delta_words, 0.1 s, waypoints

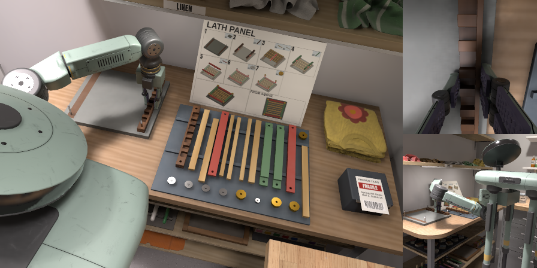R -107 840 822, 0 100 0, 98 0 -19, 25. Base. Camera 1682, 6 77 63, 100 -8 0

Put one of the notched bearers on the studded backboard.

R down 1 tipaway 0 close 11 B500500500
